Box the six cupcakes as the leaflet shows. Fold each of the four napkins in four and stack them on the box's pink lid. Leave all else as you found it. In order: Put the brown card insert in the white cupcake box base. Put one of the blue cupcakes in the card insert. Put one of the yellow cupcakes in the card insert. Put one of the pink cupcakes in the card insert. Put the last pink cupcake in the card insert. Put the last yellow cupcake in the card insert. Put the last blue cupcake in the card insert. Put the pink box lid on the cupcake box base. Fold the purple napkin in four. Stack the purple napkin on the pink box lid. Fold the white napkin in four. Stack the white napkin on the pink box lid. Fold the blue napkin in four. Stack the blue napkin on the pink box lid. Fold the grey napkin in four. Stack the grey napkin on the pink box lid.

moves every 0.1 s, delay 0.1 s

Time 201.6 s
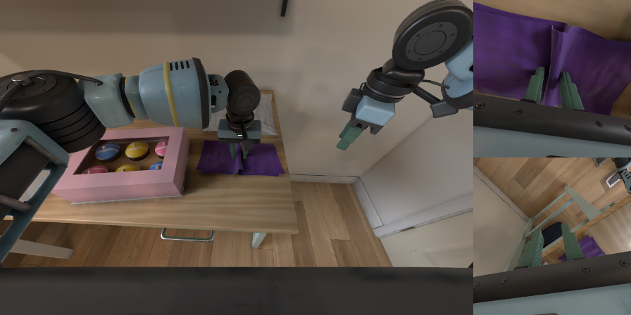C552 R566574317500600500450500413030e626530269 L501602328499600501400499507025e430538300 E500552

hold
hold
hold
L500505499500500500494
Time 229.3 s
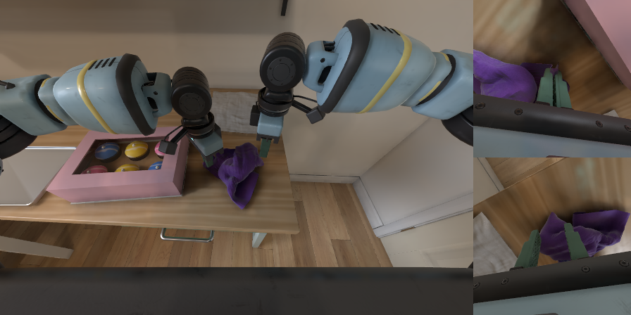C552 R519586321501600500475500403038e591532294 L478595316500600500445500583002e405536294 E500552

R497506500500508501500 L498496500500517500500
R497505501500508501500 L498495501500516500500
R498505501500508500500 L499495501500516500500
R498506500500507500500 L499495501500516500500
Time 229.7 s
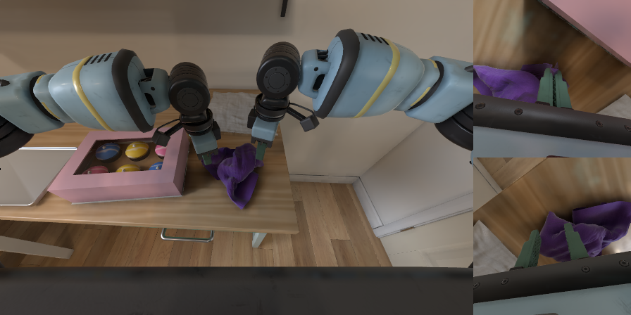C552 R517588321500600500463500407038e590533294 L478594317500600500468500595002e405536294 E500552

R498505500500507500500 L498496501500515500500
R498504500500506500500 L498496501500513500500
R498503500500504500500 L499497501500509500500
R499502500500503500500 L500499501500505500500
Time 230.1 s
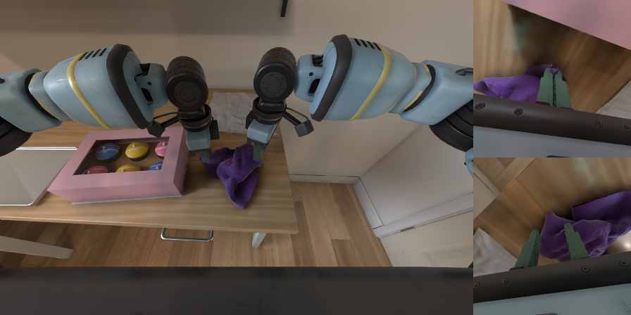C552 R516590321500600500454500411038e589534295 L477592317500600500489500599002e404536293 E500552

hold
L500500500
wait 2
R498502500500501500500
R496505500500503500500
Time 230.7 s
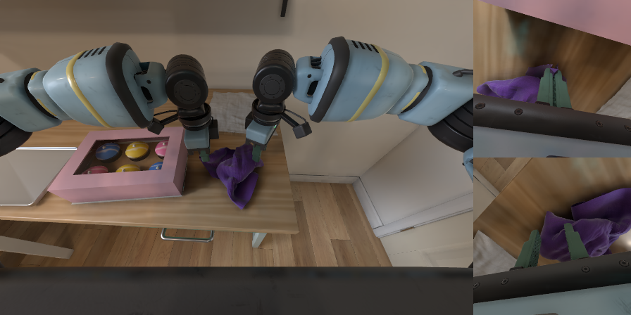C552 R516591321500600500453500412038e589535295 L477592317500600499491500600002e404536293 E500552

R497514500
R499521500 L500500500500501500500
R500519500
R500513500
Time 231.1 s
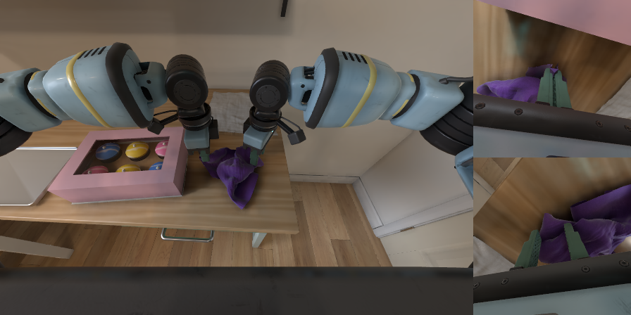C552 R515597321500600500450500413038e588538295 L477592317500600500492500600002e404536293 E500552

hold
R500502500
hold
hold
hold
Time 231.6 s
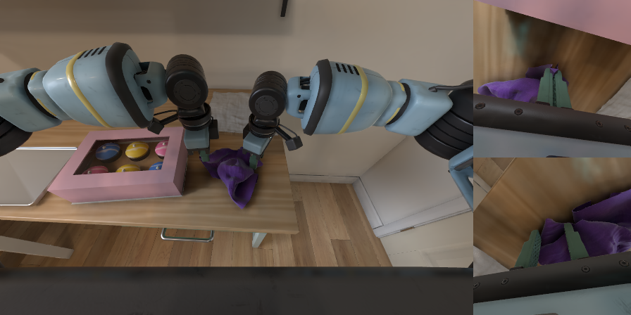C552 R515600321500600500450500413038e588539296 L477592317500600500492500600002e404536293 E500552

R500501500
R500503500
R500504500
R500503500
R500503500
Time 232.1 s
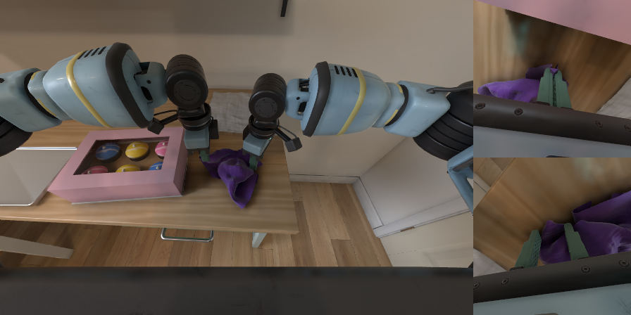C552 R515601321500600500450500413038e588540296 L477592317500600499492500600002e404536293 E500552

R500503500
R500503500
R500504500
hold
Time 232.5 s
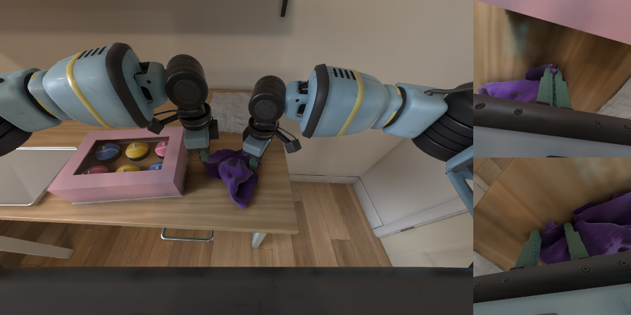C552 R515602321500600500450500413038e588541296 L477592317500600500492500600002e404536293 E500552

R500503500
hold
R501503500
hold
hold
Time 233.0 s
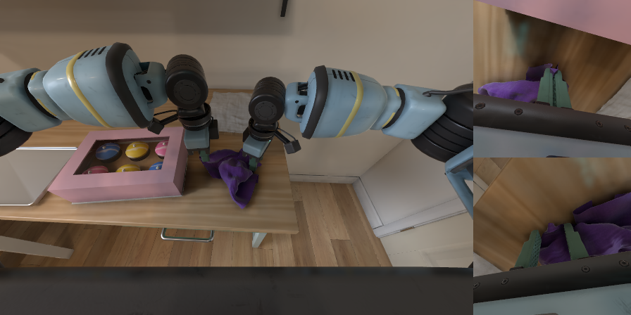C552 R515603321500600500451500413038e588541296 L477592317500600500492500600002e404536294 E500552

R500503500500500500492
hold
R501503500
hold
R501503500500500499495
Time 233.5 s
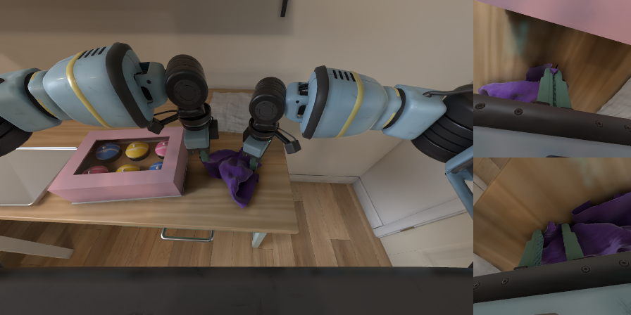C552 R515603321499600500451500413030e588541296 L477592317500600500492500600002e404536294 E500552

hold
R501504501500500499494
hold
R501503500500500499494
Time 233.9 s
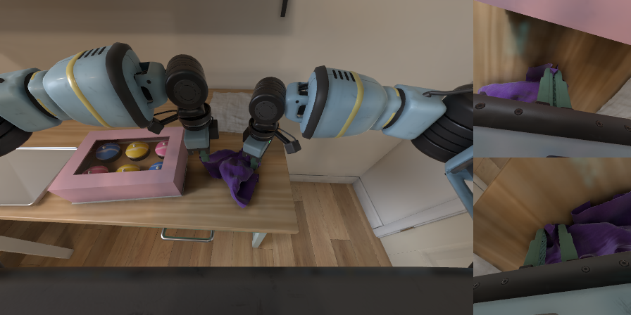C552 R515603321500600500451500413020e588541296 L477592317500600500492500600002e404536294 E500552

hold
R501504500501500500495
hold
R501503500500501499496
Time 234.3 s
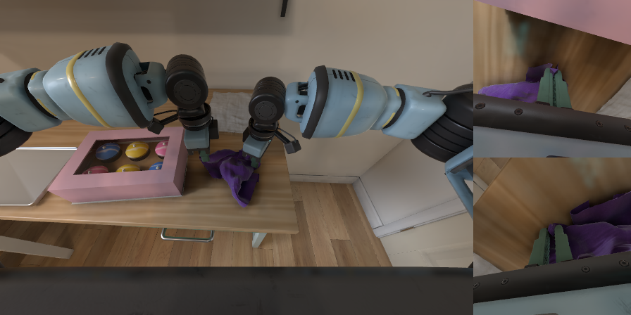C552 R515603321499600501451500413011e588541296 L477592317500600500492500600002e404536294 E500552

hold
hold
R501504500
hold
hold
R501503500
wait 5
R501504500
hold
hold
R501503500
hold
hold
hold
R501504500
hold
hold
R501503500
hold
hold
hold
R501504500
hold
hold
R501503500
hold
hold
hold
R500504500
hold
hold
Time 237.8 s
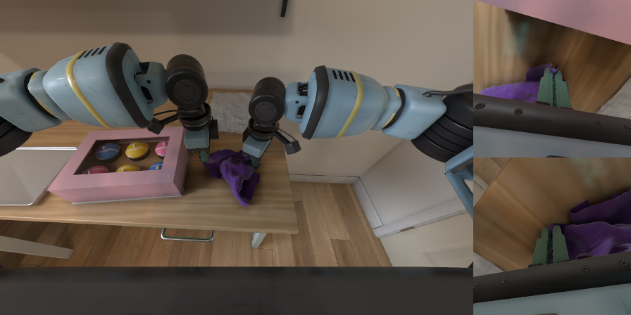C552 R515602321500600501450501413005e588541296 L477592317500600500492500600002e404536294 E500552

R501503500
hold
hold
hold
R501504500
hold
hold
R501503500
hold
hold
hold
R501504500
hold
hold
R501503500
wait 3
R501500500499498500500 L500498501
R503496500499496500500 L500494502500501500500
R505489501500494500500 L500488503500502500500
R506481501500492500500 L499483503500503500500e501487499
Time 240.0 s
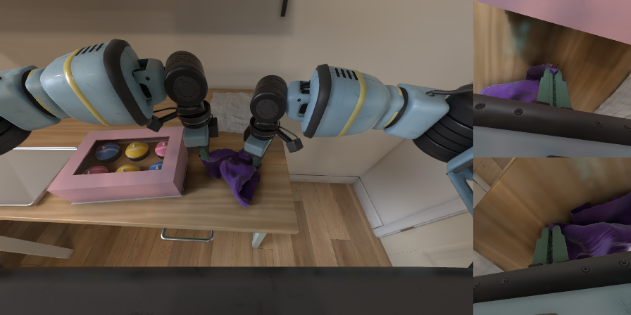C552 R516600321500600500455500411004e589540295 L477589318500600500493500600002e404535293 E500552

R507475501500489500500 L499479504500504500500e501487499
R507472501500488500500 L499477505500504500500e501488499
R508472501500488499500 L499476506500504500500
R508471501500487499500 L499475506500504500500
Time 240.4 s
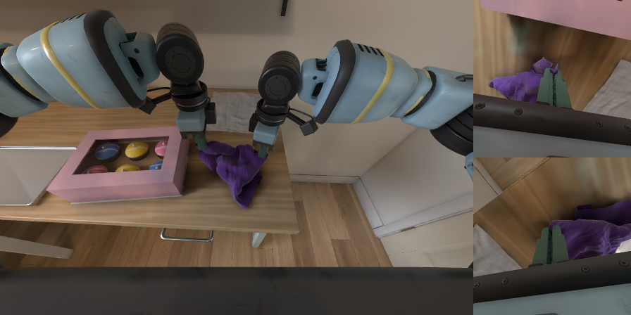C552 R520587321500600500473500404004e591535294 L476577321500600500500500600002e405529293 E500552

R508472502500487500500 L498476506500504500500
R507472504500488500500 L498476507500503500500
R507473504500490500500 L498477508
R506472505500493500500e501485497 L498477508e503495500
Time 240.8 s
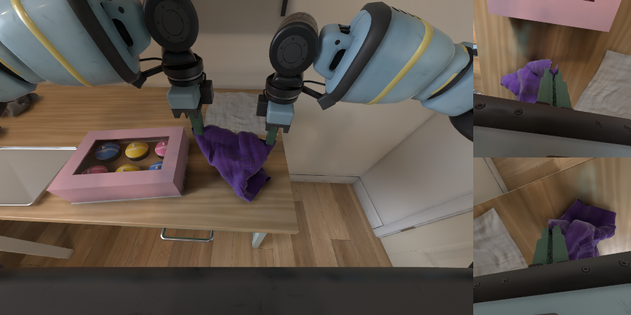C552 R523576323500600500489500401004e593530293 L476568323500600500503500600002e407524293 E500552

R506472506500496500500e499484497 L498477508e503488498
R505472507500498500500e497485498 L498477509e504484497
R504473507 L497477509
R504472509500499500500 L497476509
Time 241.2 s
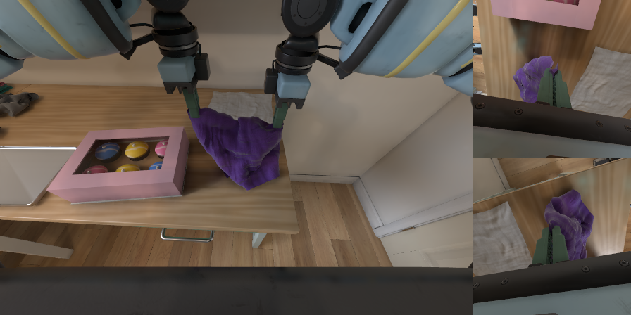C552 R525563326500600500493500400004e592523292 L475558327500600500503500600002e409519292 E500552

R504474509 L497478509
R504473509500499500500 L498478509e506484496
R504472509500498499500e494477495 L498478509e507479494
R504472509e493474494 L497477509e507484495
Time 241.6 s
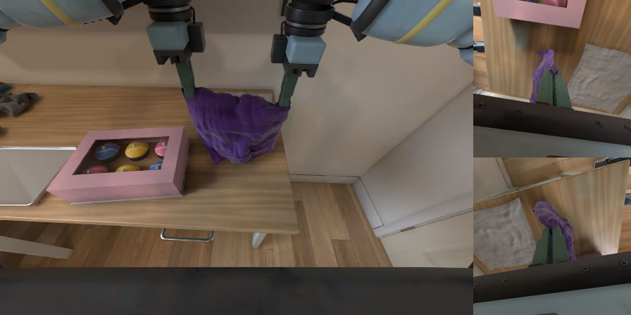C552 R527551330500600499495499400004e590516290 L474548331500600500503500600002e412512291 E500552

R504472509500499500500e493481495 L497477508e509488498
R504475509500499500500e493483495 L498478509500501500500e510490498
R504476508e492481494 L498480509
R504479506500499500500e493485495 L498483507
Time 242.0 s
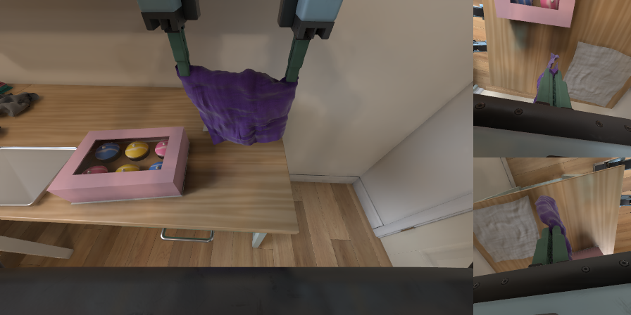C552 R529540334500600499496499400004e586507288 L472538335500600500503500600002e416508290 E500552

R502485505 L498488504
R501491503 L499493503
R501496502 L500497502
hold
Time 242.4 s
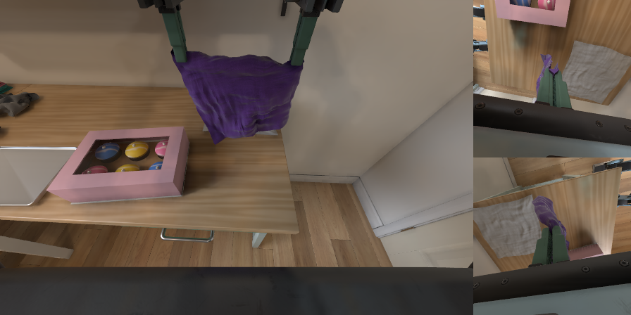C552 R529535335500600499497499400004e584505288 L472534337499600500503500600002e418506290 E500552

hold
hold
hold
hold
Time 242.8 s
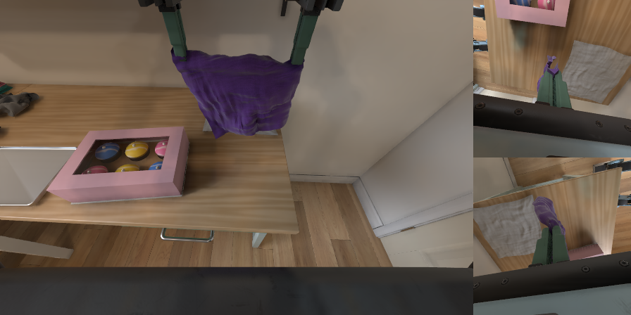C552 R529535335500600499497499400004e584505288 L472534337499600500503500600002e418506290 E500552

hold
hold
hold
hold
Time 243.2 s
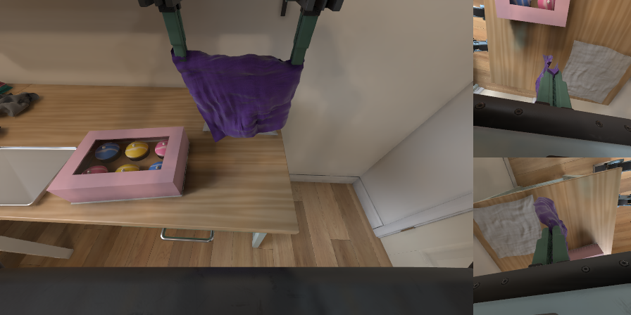C552 R529535335500600499497499400004e584505288 L472534337499600500503500600002e418506290 E500552

hold
hold
hold
hold
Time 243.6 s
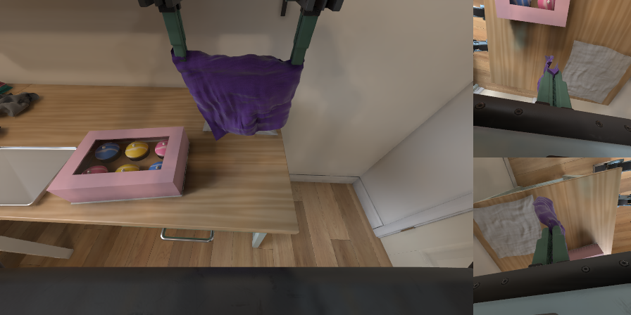C552 R529535335500600499497499400004e584505288 L472534337499600500503500600002e418506290 E500552

hold
hold
hold
hold
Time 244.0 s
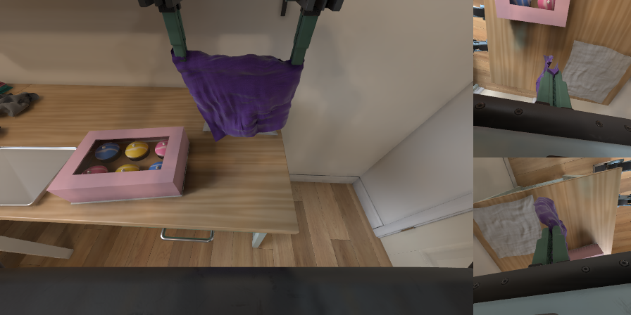C552 R529535335500600499497499400004e584505288 L472534337499600500503500600002e418506290 E500552

hold
hold
hold
hold
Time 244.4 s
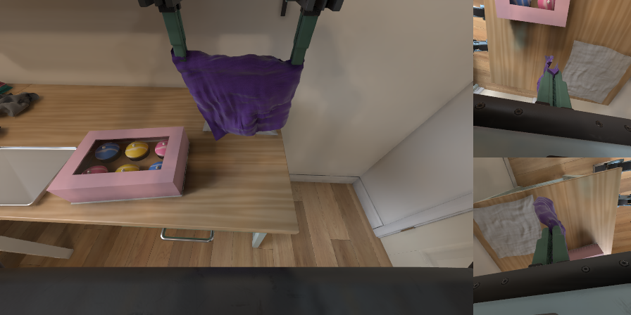C552 R529535335500600499497499400004e584505288 L472534337499600500503500600002e418506290 E500552

hold
hold
hold
hold
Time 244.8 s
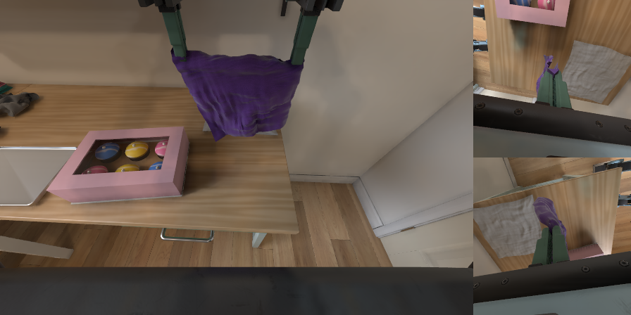C552 R529535335500600499497499400004e584505288 L472534337499600500503500600002e418506290 E500552

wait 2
R500500501 L500500501
R500500502 L499500502e500496498
R500500504 L499500504e501494497
R501500506 L499500506e502495497
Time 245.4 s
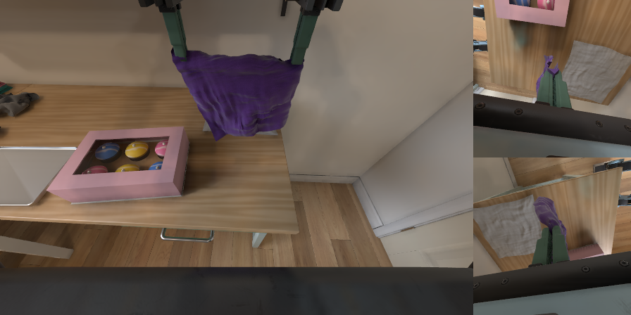C552 R529535336500600499497499400004e584505288 L472534338499600500503500600002e418505289 E500552

R501500508501499500500 L499501508500499499500
R501500509 L498500509
R501499509 L497500509
R501500510 L498500508
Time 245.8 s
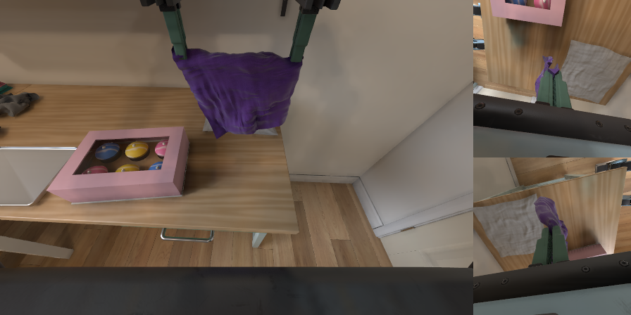C552 R530535339500600500498500400004e582506289 L471534341500600500502500600002e420505289 E500552

R501500509 L498500508
R501500509500499500500 L498500509
R501499508 L498501508500499500500
R501500507 L498501507
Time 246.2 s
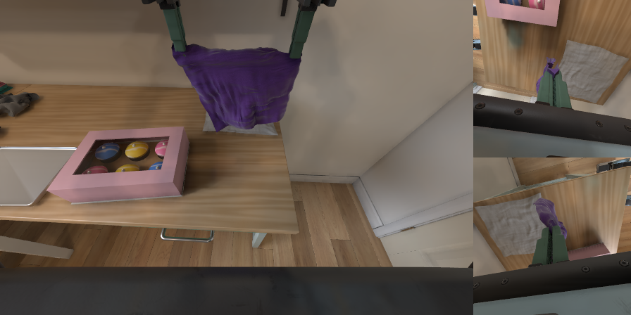C552 R530535343500600500498500400004e579506290 L470534345500600500502500600002e423505290 E500552

R501500505 L499500505
R501500503501500500500 L499500503
hold
hold
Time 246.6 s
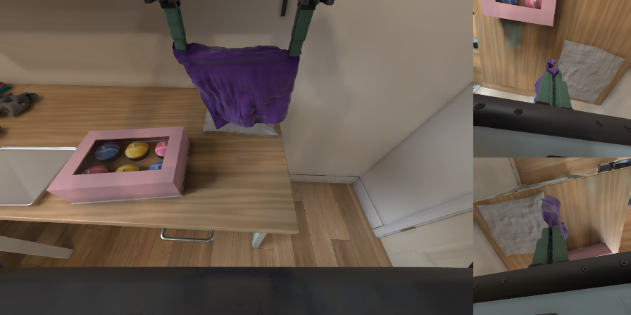C552 R530535345500600501498501400004e578506290 L470534347500600500502500600002e424506291 E500552

hold
hold
hold
hold
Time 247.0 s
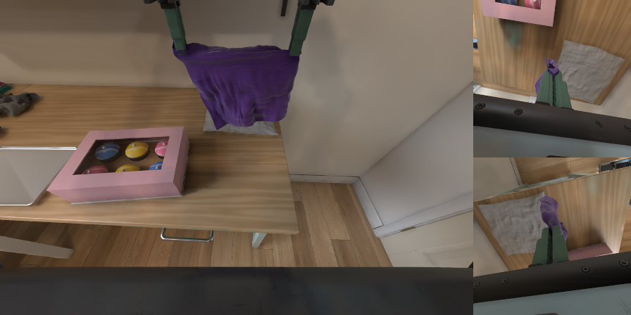C552 R530535345500600501498501400004e578506290 L470534347500600500502500600002e424506291 E500552

hold
hold
hold
hold
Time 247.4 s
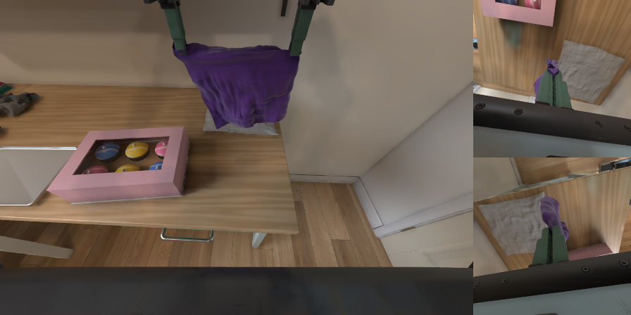C552 R530535345500600501498501400004e578506290 L470534347500600500502500600002e424506291 E500552

hold
hold
hold
hold
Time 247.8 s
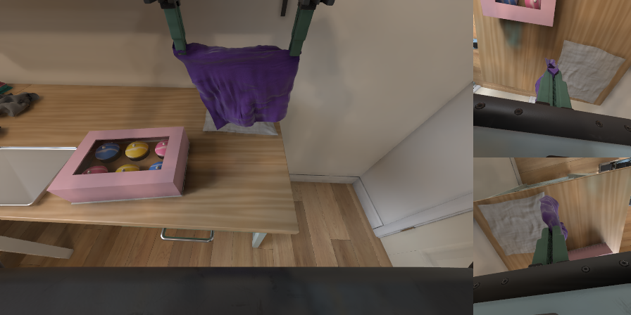C552 R530535345500600501498501400004e578506290 L470534347500600500502500600002e424506291 E500552

hold
hold
hold
hold
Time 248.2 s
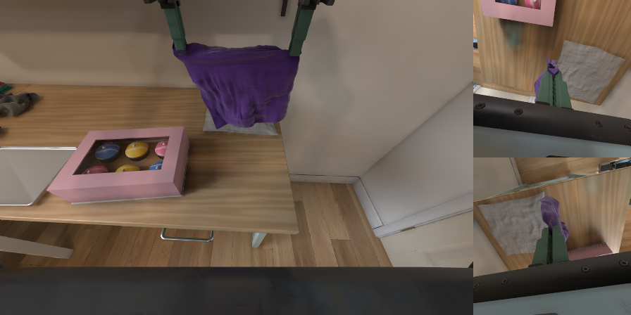C552 R530535345500600501498501400004e578506290 L470534347500600500502500600002e424506291 E500552

hold
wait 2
B499500500
B490500500
R500500500 B476500500
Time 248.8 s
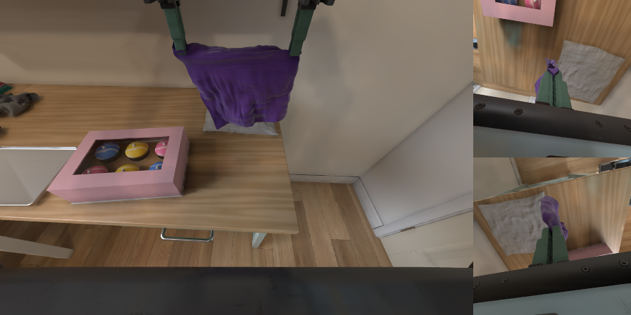C552 R530535345500600501498501400004e578506288 L470535347500600500502500600002e424506289 E500552

B464500500
B460500500
B467500500
B483500500
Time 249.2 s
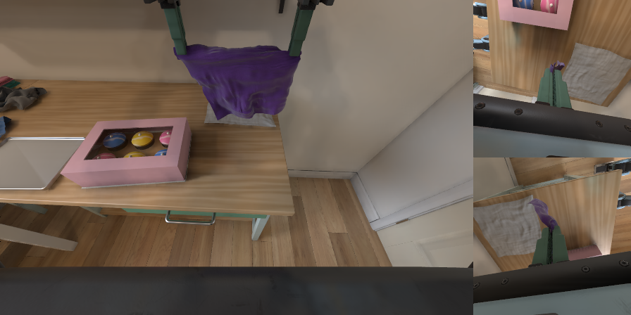C552 R530534345500600501498501400004e578506291 L470534347500600501502499600002e424506292 E500552

hold
hold
hold
hold
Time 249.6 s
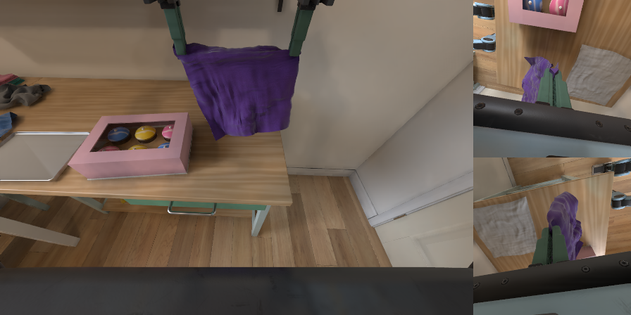C552 R530535345500600500498500400004e578506289 L470535347500600499501501600002e424506290 E500552

hold
hold
hold
hold
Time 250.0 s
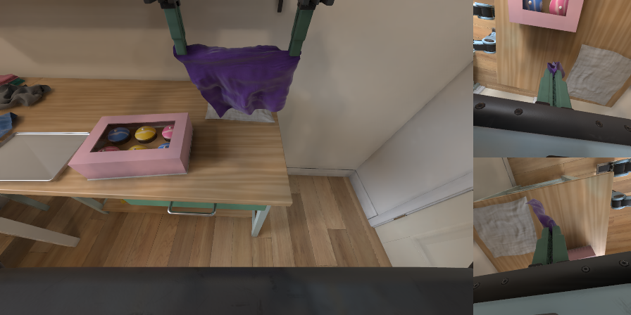C552 R530535345500600501498501400004e578506290 L470534347500600500502500600002e424506291 E500552

hold
hold
R500500500 L500500500
hold
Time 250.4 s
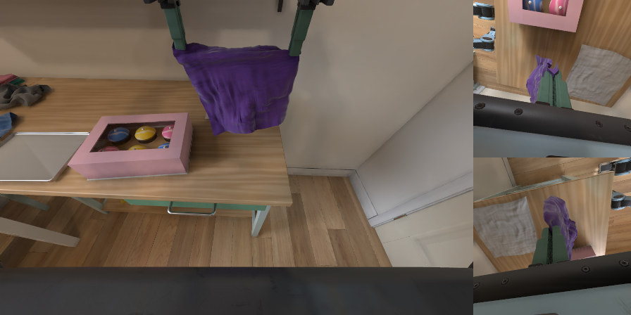C552 R530535345500600501498501400004e578506290 L470534347500600500502500600002e424506291 E500552

hold
R500500498 L500500498
R500501496 L500500496
R500503492 L500501492
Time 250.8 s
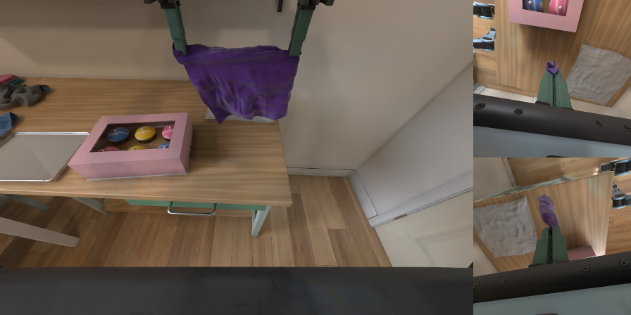C552 R530535345500600501498501400004e579506290 L470534346500600500502500600002e423506290 E500552

R500504488 L500502488
R500505484 L499503484
R500507480 L499503480
R500508477 L499504477
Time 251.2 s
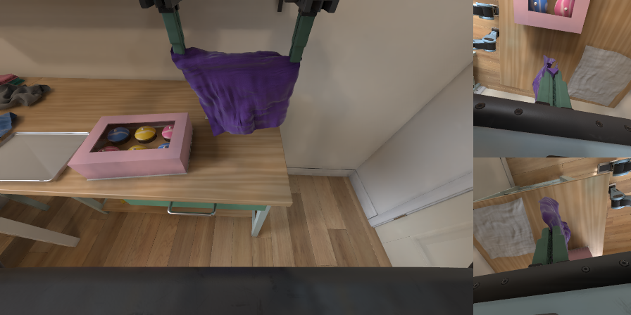C552 R530537339500600501498501400004e585507289 L470536340500600500502500600002e417506289 E500552

R500508476 L500504476
R500508475e516500494 L500504475500500500500e483497493
R500509475e515499494 L500504475
R500508475 L499504475
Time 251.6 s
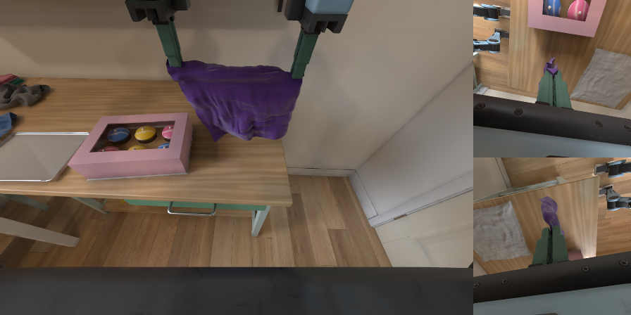C552 R530541328500600501498501400004e592508286 L470538329500600500501500600002e409505286 E500552

R499509475 L499504475
R499509475 L500505475
R500509475 L500505475
R500509475 L500504475500500501500
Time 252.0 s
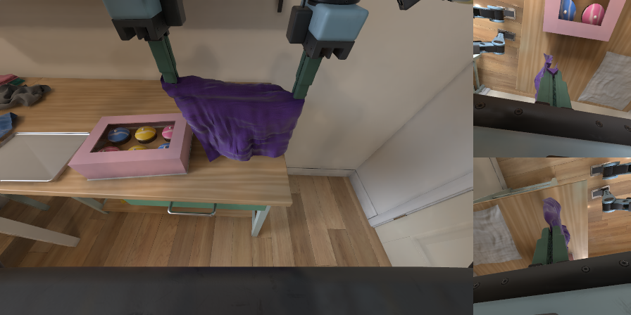C552 R529545317500600501498501400004e598510284 L470540318501600500501500600002e403506284 E500552

R500508475e508499495 L499504475
R500508475e508498494 L500504475
R500509475e508500495 L500505475e491497493
R499509475499500500500e506501497 L500505476e492496493
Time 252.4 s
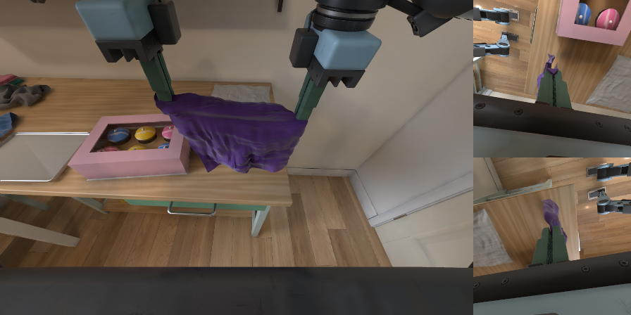C552 R529548306500600501498501400004e602509282 L470542307500600500501500600002e399505281 E500552

R500508476e507500496 L499504476
R500508478 L499504477
R499508479 L500504479
R500506483 L500503483
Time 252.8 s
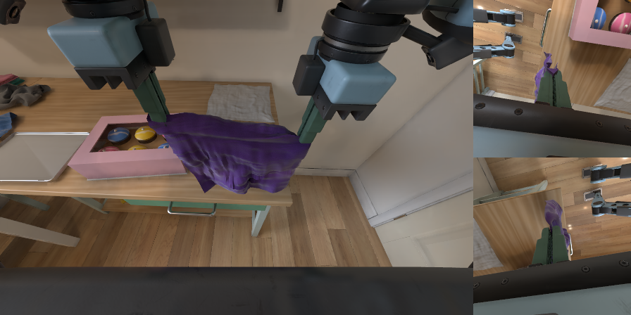C552 R529552296500600501498501400004e604510281 L469544297500600500501500600002e396505279 E500552

R500505487 L500502487500501500500
R500503491 L500501491
R500502495 L500501494
R500501498
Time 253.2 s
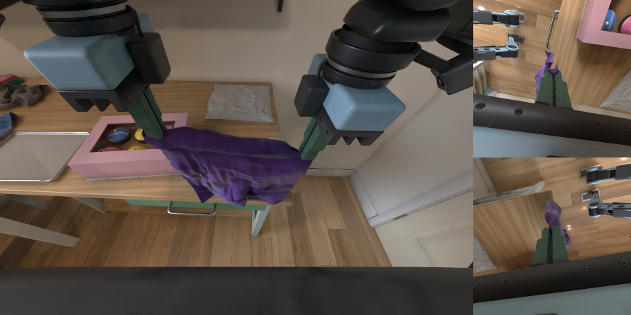C552 R529554290499600500498500400004e605510280 L470545291500600500502500600002e395504279 E500552

hold
hold
hold
hold
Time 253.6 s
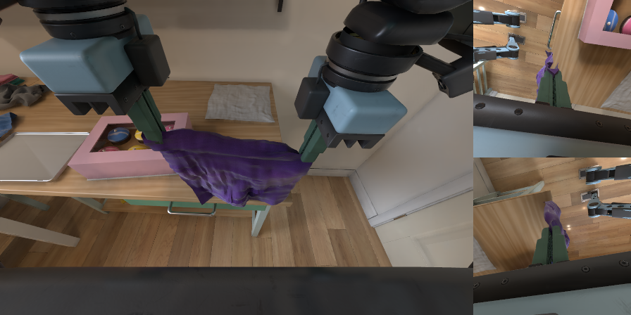C552 R529554290499600500498500400004e605510280 L470545291500600500502500600002e395504279 E500552

hold
hold
hold
hold
